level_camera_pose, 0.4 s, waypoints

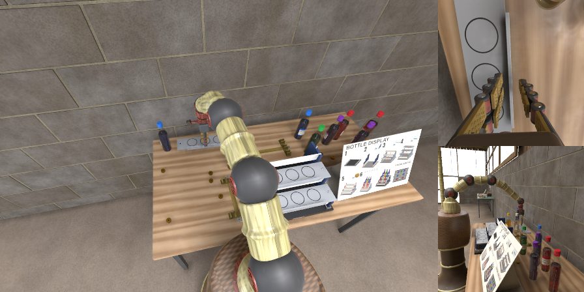R -81 916 784, 0 100 -1, 15 -1 -99, 28. Base. Camera 1720, 0 78 63, 100 0 0
R480729446500600499515499401028 B500500500

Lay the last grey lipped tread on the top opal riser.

R480738447500600499515499401028
